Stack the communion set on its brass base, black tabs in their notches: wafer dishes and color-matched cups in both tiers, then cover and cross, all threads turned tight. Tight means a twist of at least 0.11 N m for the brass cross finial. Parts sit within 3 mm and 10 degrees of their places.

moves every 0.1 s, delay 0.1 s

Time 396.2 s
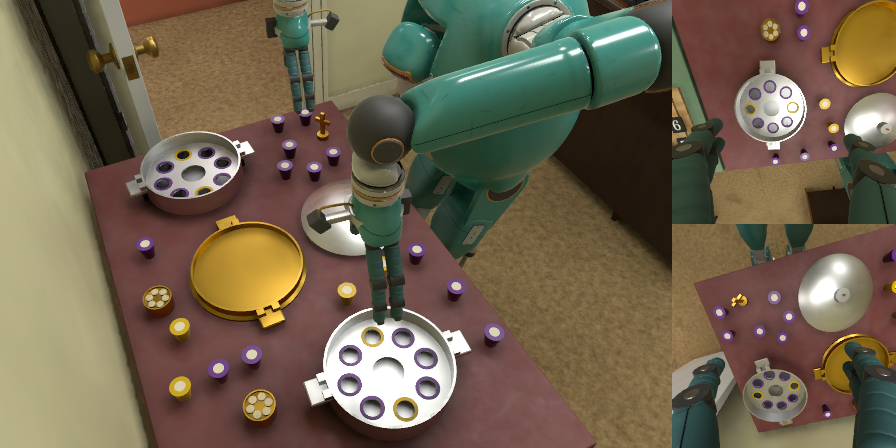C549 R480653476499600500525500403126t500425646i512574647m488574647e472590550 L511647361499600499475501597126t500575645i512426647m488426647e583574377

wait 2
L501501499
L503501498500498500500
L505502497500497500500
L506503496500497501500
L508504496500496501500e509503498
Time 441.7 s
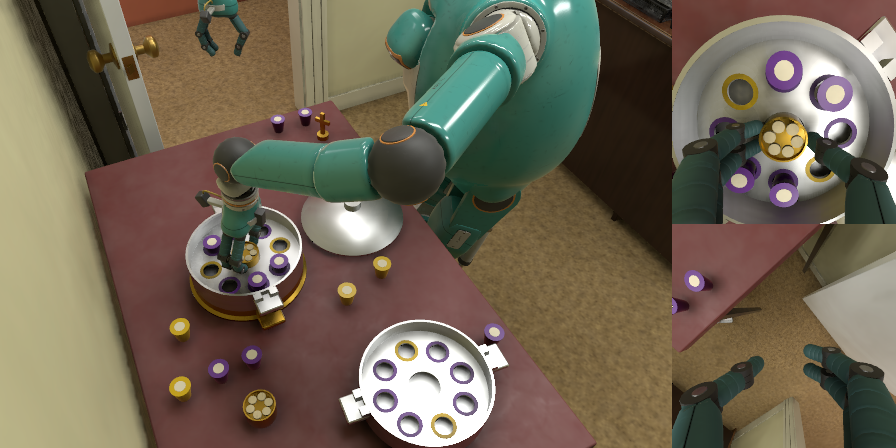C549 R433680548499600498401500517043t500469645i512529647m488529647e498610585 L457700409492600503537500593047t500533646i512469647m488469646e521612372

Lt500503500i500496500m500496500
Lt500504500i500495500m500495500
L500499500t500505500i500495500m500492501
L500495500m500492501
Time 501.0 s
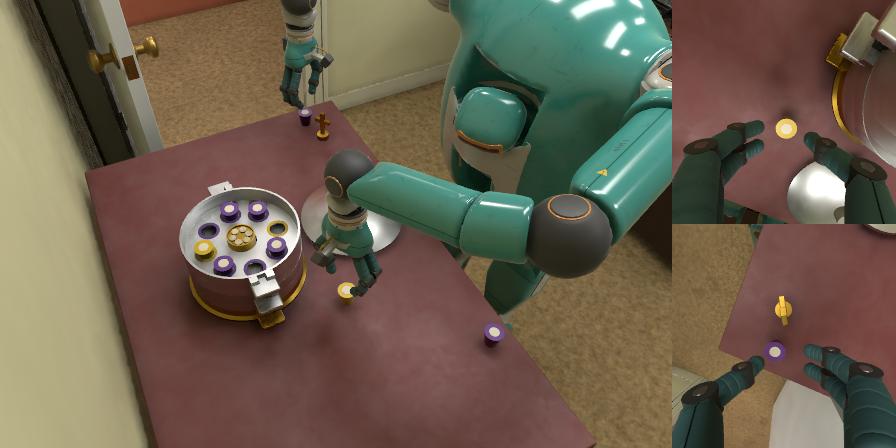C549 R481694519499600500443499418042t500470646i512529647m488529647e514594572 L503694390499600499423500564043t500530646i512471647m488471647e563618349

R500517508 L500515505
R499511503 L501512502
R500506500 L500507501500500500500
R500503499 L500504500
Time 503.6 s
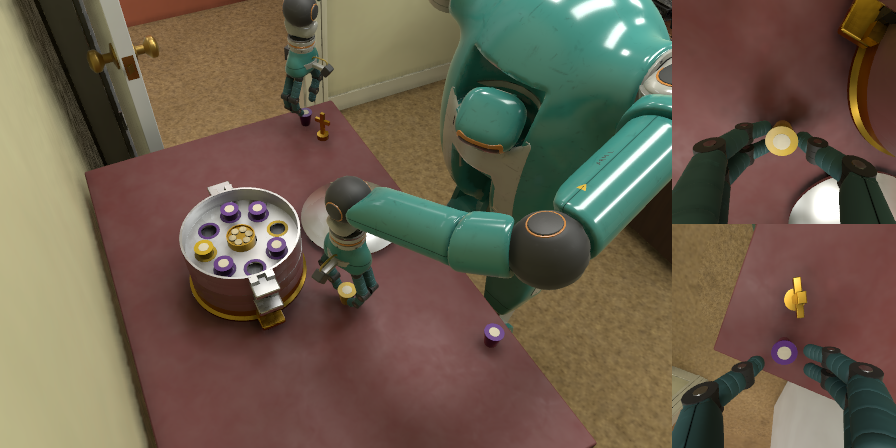C549 R480700521499600500443499418042t500470646i512529647m488529647e512595571 L503707392499600499424500565025t500520645i512479646m488479646e562626351

L500484500t500496499
L500470500
L500458500
L497450502
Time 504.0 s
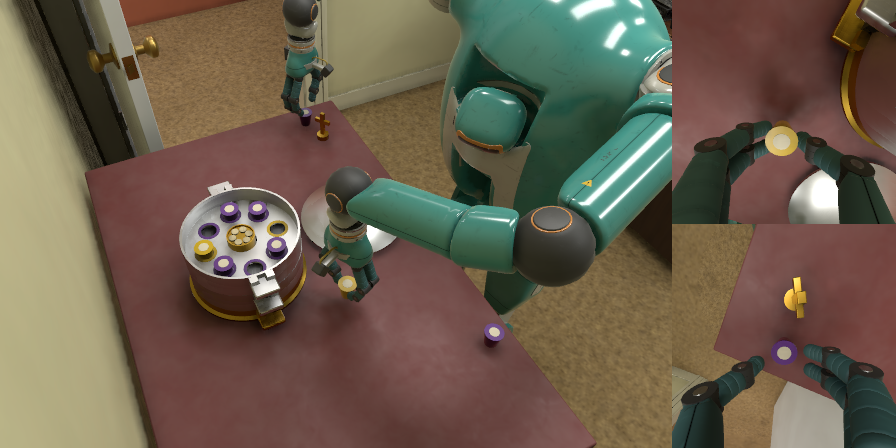C549 R480700521499600500443499418042t500470646i512529647m488529647e512595571 L503697392499600499424499565024t500520645i512479647m488479646e562619350

L494448504
L491459507
L488472509500502499500
L487482510500507499500
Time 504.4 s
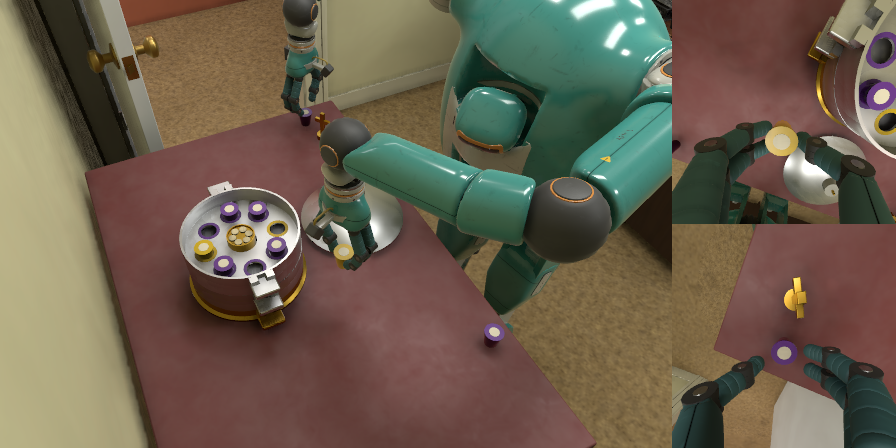C549 R481700521499600500443499418042t500470646i512529647m488529647e512595571 L500676395499600500425500566024t500520645i512479647m488479646e560610352

L485488510500514500500
L478492516500522500500
L469493523500528500500
L461497530500531500500
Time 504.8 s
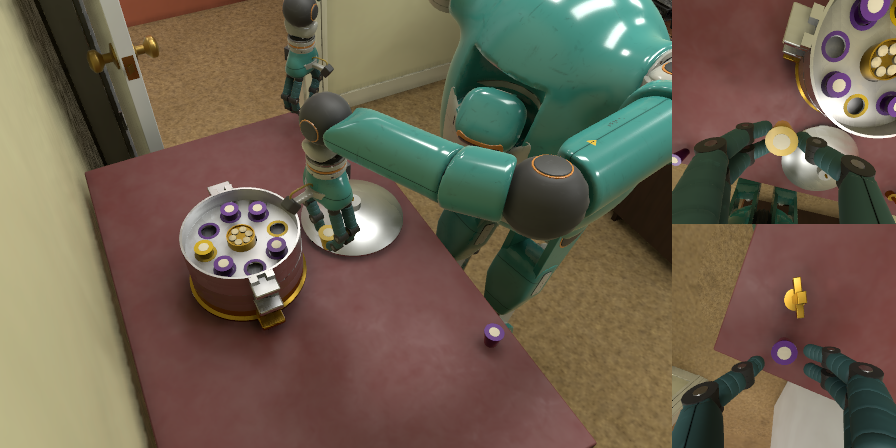C549 R481700521499600500443499418042t500470646i512529647m488529647e512595571 L492672401500600500444500583024t500520645i512479647m488479646e553609362

L458501531500531500500
L465503527500526501500
L474503520500519501500
L483503512500513501500
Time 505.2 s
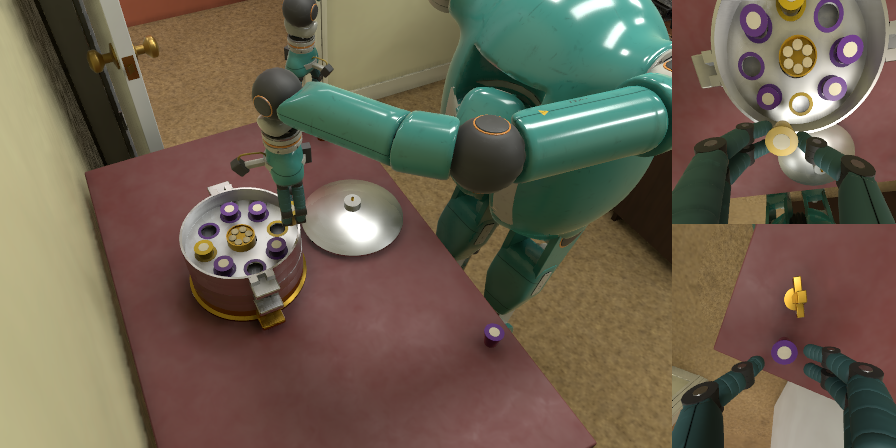C549 R480700521499600500443499418042t500470646i512529647m488529647e512595571 L476673413500600500482500598024t500520645i512479647m488479646e542612382

L489504507500509501500
L493507504
L496509502
L499507501
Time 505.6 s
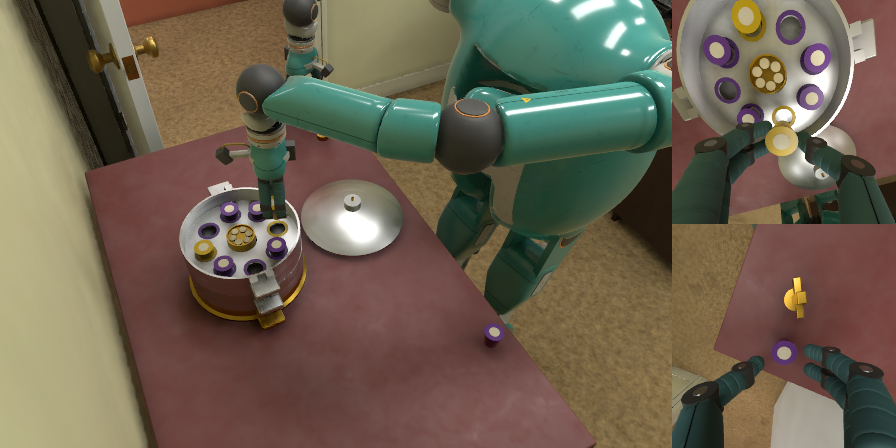C549 R480700521499600500443499418042t500470646i512529647m488529647e512595571 L472675416500600500493500600024t500520645i512479647m488479646e541614387

L500504500
hold
hold
hold
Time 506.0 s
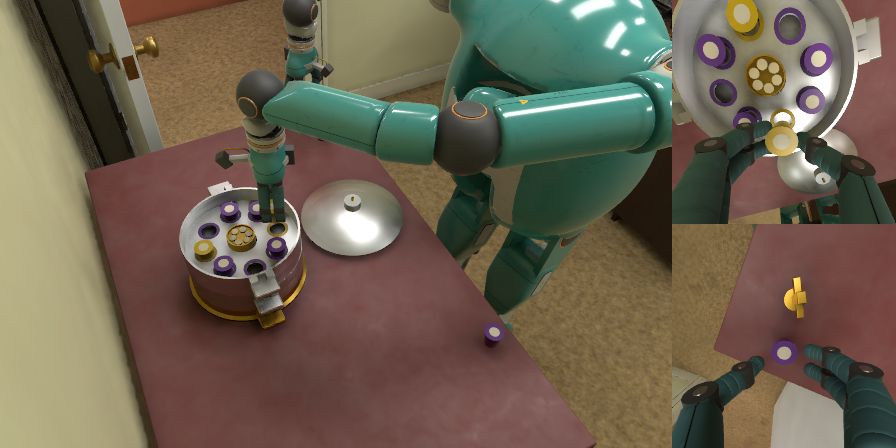C549 R480700521499600500443499418042t500470646i512529647m488529647e512595571 L472677416499600500493500600024t500520645i512479647m488479646e541614387

R500505500 L500507500498500501500
R500511500 L501514501497500502500
R500514500 L501519501498500502500
R500514500t500505500i500495500m500495500 L500519499
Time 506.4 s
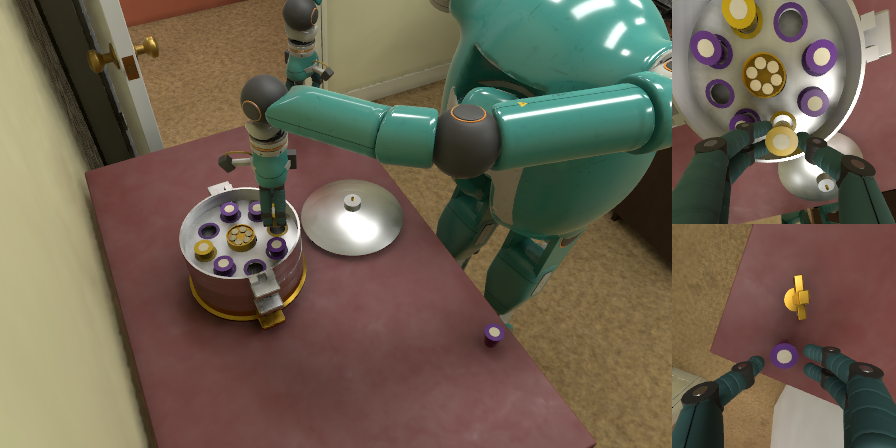C549 R480704521499600500443499418042t500470646i512529647m488529647e510596570 L472683416497600497492503600024t500520645i512479647m488479646e541617387

R501511500t500513500i500487500m500487500 L500515500
R500507500 L500510500t500497500i500503500
Rt500504499i500497499m500496499 L500505500t500499500i500501500m500501500
Rt500503499i500498499m500498499 L500502500t500501500i500499500m500499500
